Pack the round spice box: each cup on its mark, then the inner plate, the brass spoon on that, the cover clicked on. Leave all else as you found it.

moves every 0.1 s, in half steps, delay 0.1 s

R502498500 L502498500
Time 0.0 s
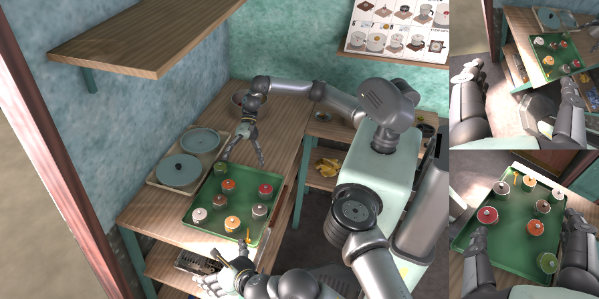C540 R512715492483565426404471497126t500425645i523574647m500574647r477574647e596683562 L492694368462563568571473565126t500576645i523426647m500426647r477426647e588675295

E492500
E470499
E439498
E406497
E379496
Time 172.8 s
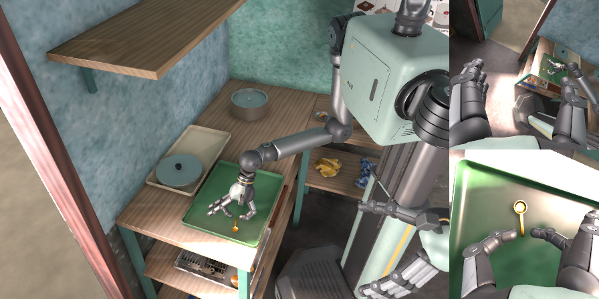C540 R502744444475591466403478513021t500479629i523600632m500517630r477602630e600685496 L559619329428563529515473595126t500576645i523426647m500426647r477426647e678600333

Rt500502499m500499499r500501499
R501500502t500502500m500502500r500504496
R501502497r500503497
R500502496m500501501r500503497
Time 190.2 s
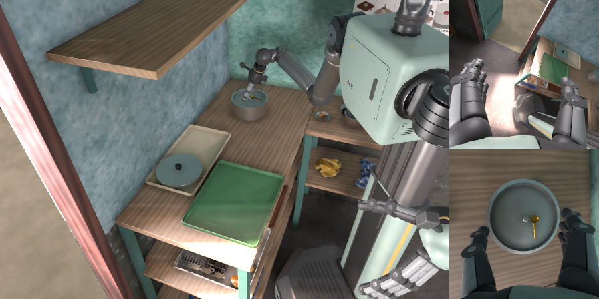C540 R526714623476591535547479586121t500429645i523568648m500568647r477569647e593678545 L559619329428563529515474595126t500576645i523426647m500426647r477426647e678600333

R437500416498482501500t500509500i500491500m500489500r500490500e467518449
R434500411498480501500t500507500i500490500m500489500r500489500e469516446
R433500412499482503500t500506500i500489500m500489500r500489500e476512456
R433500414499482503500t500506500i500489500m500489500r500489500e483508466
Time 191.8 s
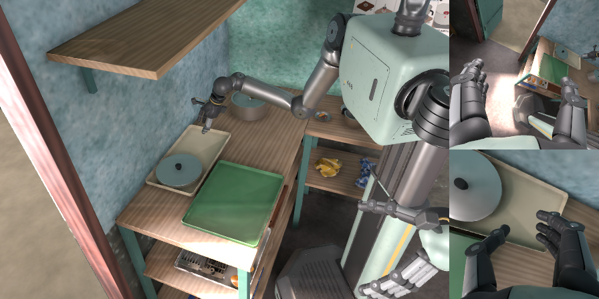C540 R469715548460591514496483599044t500466645i523529647m500528647r477528647e573680529 L559619329428563529515473595126t500576645i523426647m500426647r477426647e678600333

R435502413496482502500t500502500e449480509
R435508413496480502500t500505499i500498500m500498499r500498499
R436518415496480502500t500502500i500501500m500500499r500500499
R438530418498480501500i500499500
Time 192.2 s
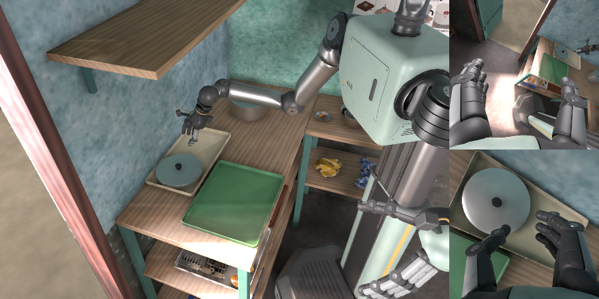C540 R454716529459591507483485597042t500467645i523528647m500528647r477528647e562676530 L559619329428563529515473595126t500576645i523426647m500426647r477426647e678600333

R448546431498482501500t500502500i500501500m500501500r500501500
R460558448496484502500
R476558469
R491544489499496503500t500501500
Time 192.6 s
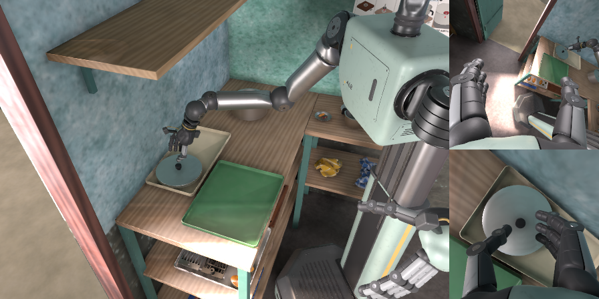C540 R442727512458591500469486594040t500470645i523528647m500528646r477528646e551671531 L558619329428563529515473595126t500576645i523426647m500426647r477426647e679600333

R501526497
hold
hold
hold
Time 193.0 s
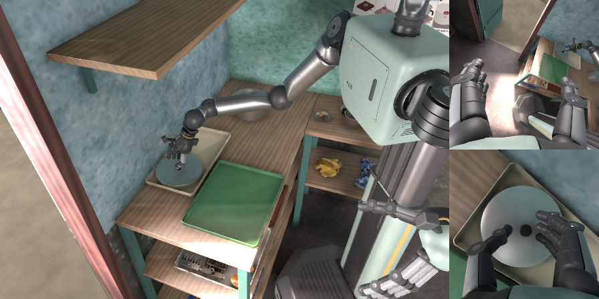C540 R441731511457590499468486594040t500470645i523528647m500528646r477528646e552671531 L559619329428563529515473595126t500576645i523426647m500426647r477426647e679600333

R501500502
hold
R503504503
R507514506
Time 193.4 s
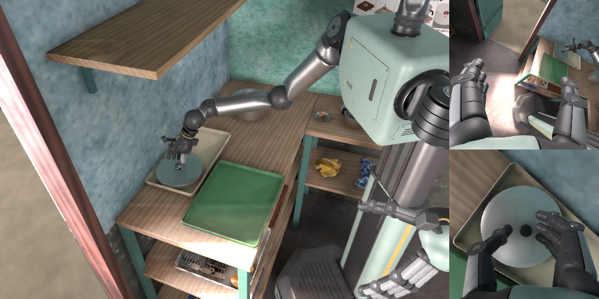C540 R441732511457590499468486594040t500470645i523528647m500528646r477528646e552671531 L559619329428563529515473595126t500576645i523426647m500426647r477426647e679600333

R509524509
R506526508
R502522505t500502500i500497500m500498500r500498500
R503516501t500505500i500495500m500496500r500496500
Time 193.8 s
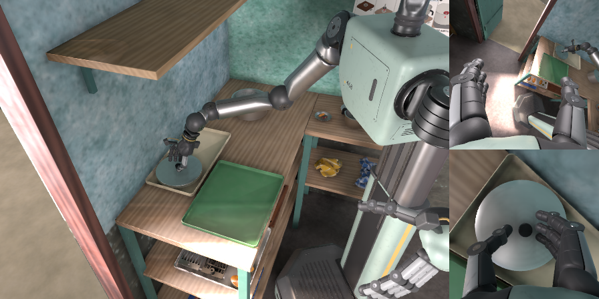C540 R442737512457590499468486594039t500470645i523528647m500528646r477528646e552671532 L559619329428563529515473595126t500576645i523426647m500426647r477426647e679600333

R503508501i500495500
R503502501t500504500i500495500m500496500r500496500
Rt500504500i500495500m500496500r500496500
Rt500504500i500495500m500496500r500496500
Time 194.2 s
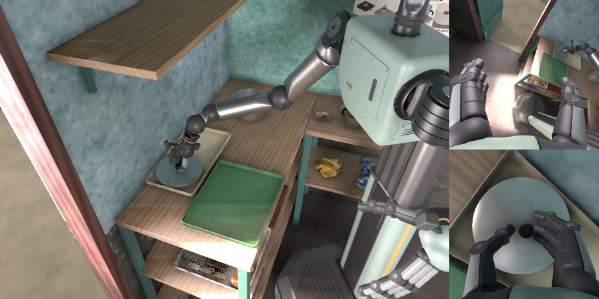C540 R442739512457590499468486594031t500475645i523522647m500524646r477524646e552671532 L559619329428563529515473595126t500576645i523426647m500426647r477426647e679600333

Rt500504500i500495500m500501500r500496500
Rt500504500i500495500m500501500r500496500
Rt500504500i500495500r500496500
Rt500504500i500495500r500496500
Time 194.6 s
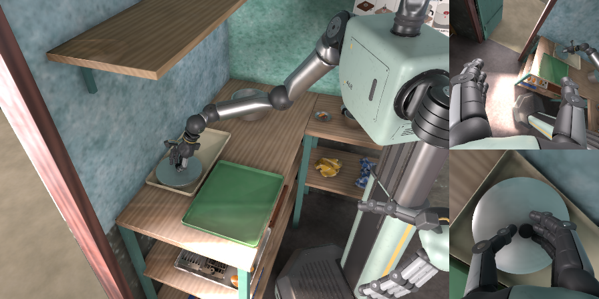C540 R442739512457590499468486594026t500480645i523516647m500523646r477518646e552671532 L559619329428563529515473595126t500576645i523426647m500426647r477426647e679600333

Rt500504500i500495500r500496500
Rt500504500i500495500r500496500
Rt500504500r500496500
Rt500501500i500499500m500499500r500499500
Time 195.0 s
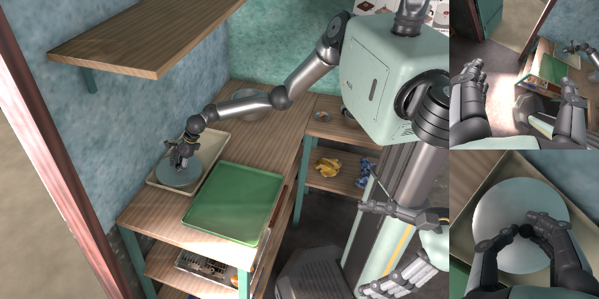C540 R442738512457590499468486594023t500482645i523511647m500524646r477516646e552671532 L559619329428563529515473595126t500576645i523426647m500426647r477426647e679600333

Rt500507497i500497498m500496499r500497498
Rt500513494i500494497m500493498r500493497
Rt500516493i500493497m500491498r500492497
R502498504m500491498r500492498
Rt500510496i500499500m500493499r500494499
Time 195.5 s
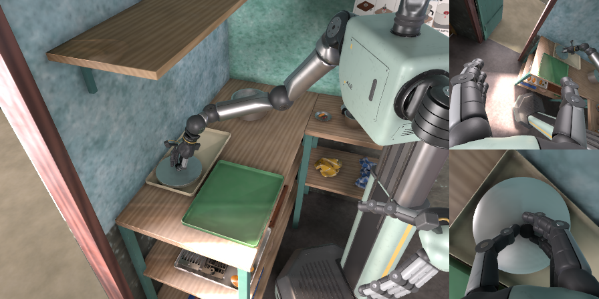C540 R442739512457590499468486594020t500485644i523505644m500523646r477515646e552671531 L559619329428563529515473595126t500576645i523426647m500426647r477426647e679600333

Rt500509496
R502498504
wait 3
R501494502
R502480504e495496504
R501464502t500511496m500492498r500494498e495496504
R501446502t500512495i500499499m500490497r500493497
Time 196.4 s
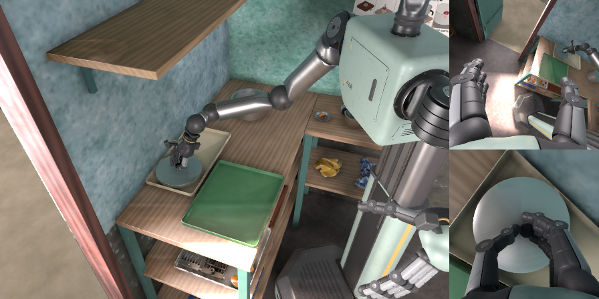C540 R442736513458591499468486594019t500485644i523505644m500523647r477514646e552670532 L558619329428563529515473595126t500576645i523426647m500426647r477426647e679600333

R505432502500504500500t500512495i500498499r500492496
R516418517499510498500t500511495r500489495
R530416537499516498500t500511495i500497499m500492497r500488495
R545430561500518500500t500511496i500498500
